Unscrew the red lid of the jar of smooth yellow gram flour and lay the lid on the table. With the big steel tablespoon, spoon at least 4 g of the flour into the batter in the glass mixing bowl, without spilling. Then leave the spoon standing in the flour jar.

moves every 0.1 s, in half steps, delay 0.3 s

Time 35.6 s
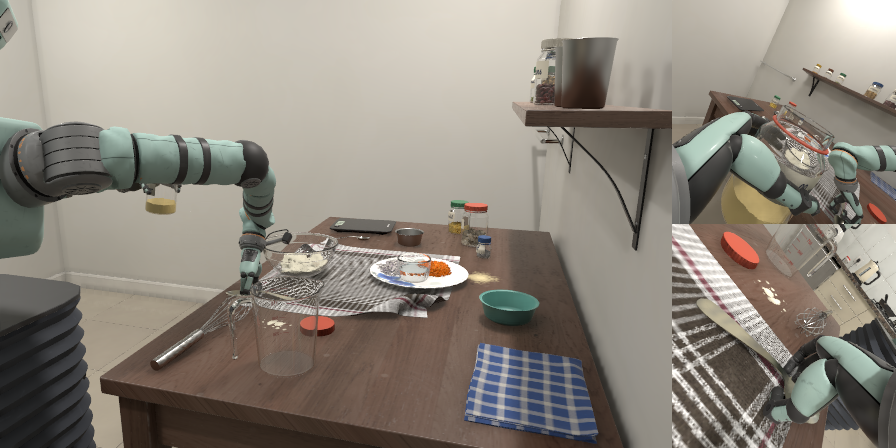C514 R456617547500600500483500401011t514522591i514555592m505537562e461533510 L390562604573525436433504426073t512509603i516420605m502426607e288562565

Rt500504500i500495500
Ri500495500
Rt500503500i501495500
Rt500503500i501495500
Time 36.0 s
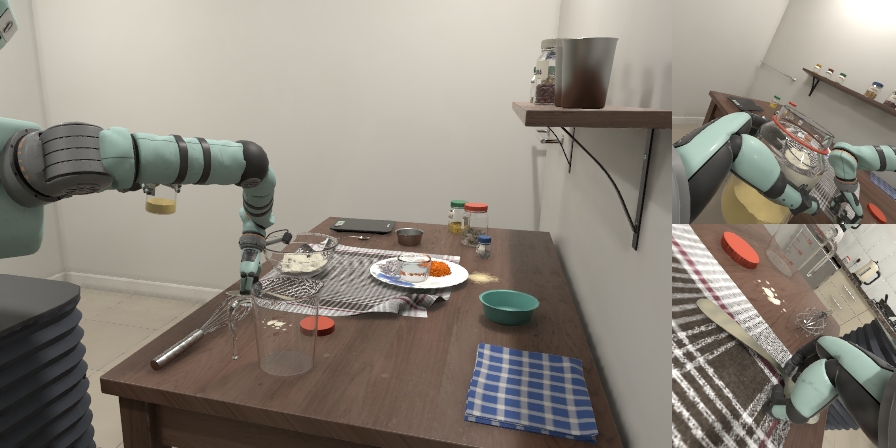C514 R456617547500600500483500401005t515525591i515549592m505537562e461533510 L390562604573525436433504426073t512509603i516420605m502426607e288562565

Rt500504500
Rt500505499
Rt500505499
Rt500505499i500500499
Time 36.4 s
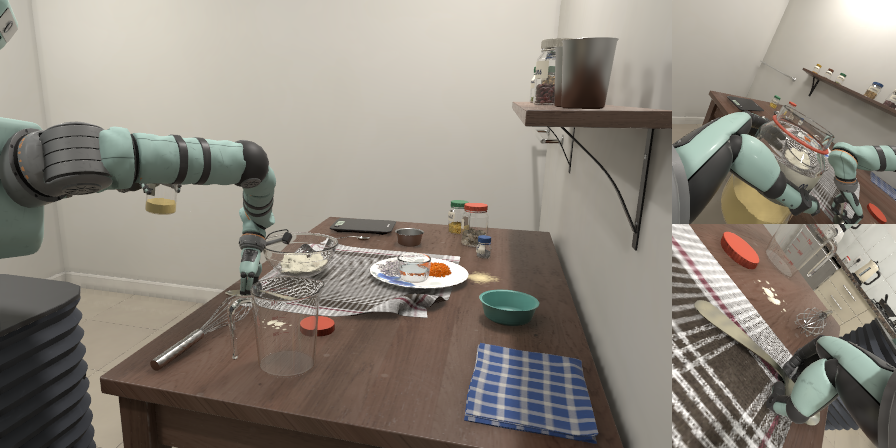C514 R456617547500600500483500401000t515529591i516544592m505537562e461533510 L390562604573525436433504426073t512509603i516420605m502426607e288562565

Rt500505500
Rt500500499i500498498
Rt500502498i500496497m500500499
Rt501504496i501493496m500500497
